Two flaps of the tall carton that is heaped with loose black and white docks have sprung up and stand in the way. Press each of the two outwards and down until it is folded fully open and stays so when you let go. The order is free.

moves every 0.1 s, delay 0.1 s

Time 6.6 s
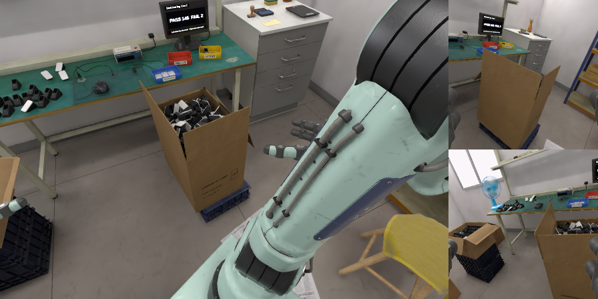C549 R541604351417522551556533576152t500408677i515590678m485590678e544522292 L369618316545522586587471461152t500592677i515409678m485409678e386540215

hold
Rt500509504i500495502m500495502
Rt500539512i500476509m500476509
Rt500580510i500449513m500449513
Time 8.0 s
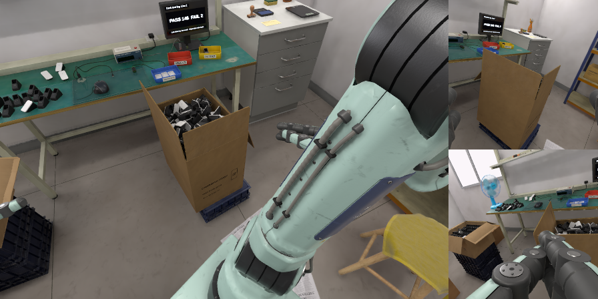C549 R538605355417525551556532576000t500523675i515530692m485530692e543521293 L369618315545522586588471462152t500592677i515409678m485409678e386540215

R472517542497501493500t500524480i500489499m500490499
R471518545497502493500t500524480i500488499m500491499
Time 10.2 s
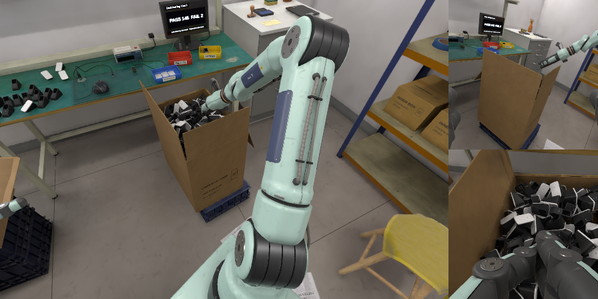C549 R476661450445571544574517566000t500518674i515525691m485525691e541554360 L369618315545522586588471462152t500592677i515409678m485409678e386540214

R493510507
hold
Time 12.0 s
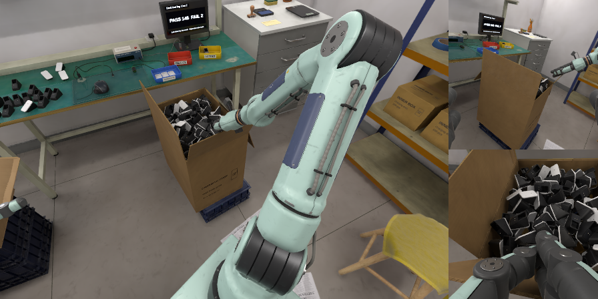C549 R494664421445569547575516564000t500518674i515525691m485525691e558544343 L369618315545522586587471461152t500592677i515409678m485409678e386540214

R520521468501501501500t500525478
R519526470501501501500t500524479
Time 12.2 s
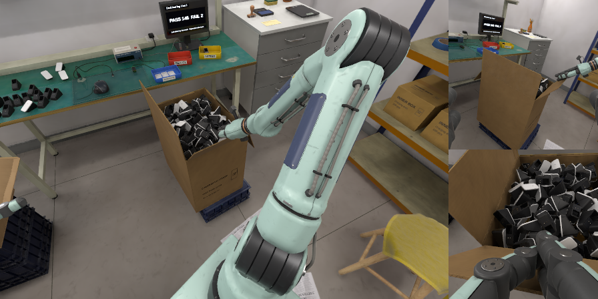C549 R498668414444568548575516564000t500518674i515526691m485526692e559544342 L369618315545522586588471461152t500592677i515409678m485409678e386540215

R518530472t500525478
R516534475501500502500t500524479e520523516
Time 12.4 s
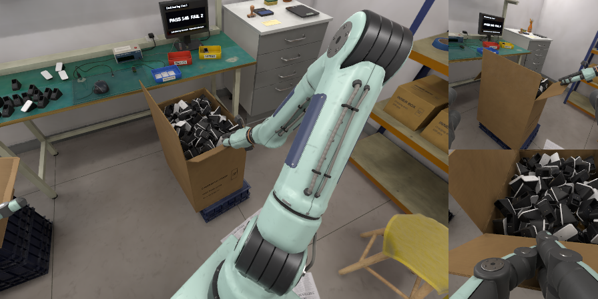C549 R503674408444567549575516564000t500518674i515526691m485526692e561547345 L369618315545522586588471462152t500592677i515409678m485409678e386540215

R512537480t500525478e522531521
R510540484501501501500t500524478e522536524
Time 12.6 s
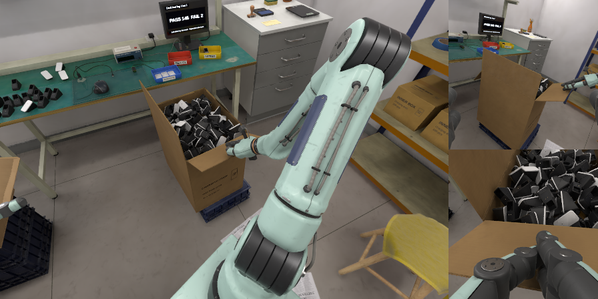C549 R506681403443566550575517564000t500518674i515526691m485526692e566553349 L369618315545522586588471462152t500592677i515409678m485409678e386540215

R507541488501501501500t500525478
R504543492501501501500t500524478
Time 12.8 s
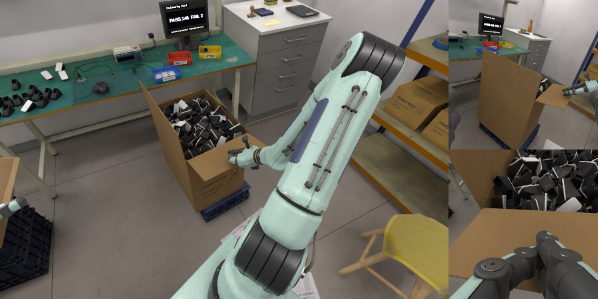C549 R508690399443565551575517563000t500518674i515526691m485526692e570562354 L369618315545522586588471462152t500592677i515409678m485409678e386540215

R501544498501501501500t500525478
R498543503501501501500t500524479e512550523
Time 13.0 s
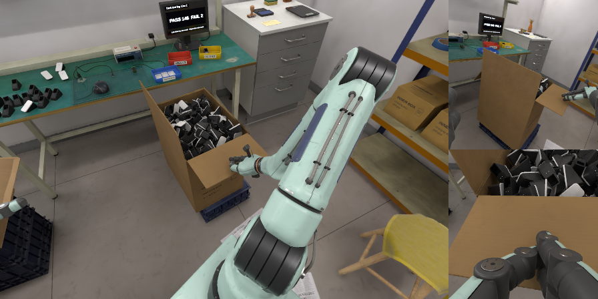C549 R508699398443564552576517563000t500518674i515526691m485526692e573572360 L369618315545522586588471462152t500592677i515409678m485409678e386540215

R495542507501501501500t500525478
R493541512501501501500t500524479
